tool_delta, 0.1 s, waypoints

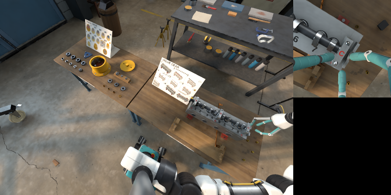R 737 763 155, 0 100 1, 84 1 -54, 34, tips 0 -23 199, 20 12 199, -20 12 200. Base. Camera 1007, -1 90 44, 100 1 0

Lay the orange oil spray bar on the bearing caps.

R496498482500500500501t500500500i500500500m498501500 B500500500
